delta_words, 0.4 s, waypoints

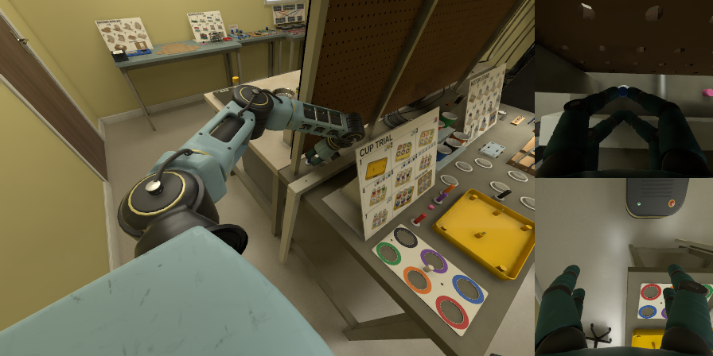R 402 422 -87, 0 100 0, -57 0 82, 112, tips 19 -66 131, 19 66 131, -19 66 131, -19 -66 131. L 183 496 546, -27 89 38, 82 0 57, 7, tips 19 10 130, 19 -13 131, -19 -5 130, -19 6 130. Base. Head 55 48. Camera 564, 0 74 67, 100 0 0

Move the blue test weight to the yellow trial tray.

R right 0 tipaway 0 L right 25 up 76 near 29 tipnear 3 cw 15 tipright 1 close 7t500490496i500519491m500517491r500483491 B500500500 E499500
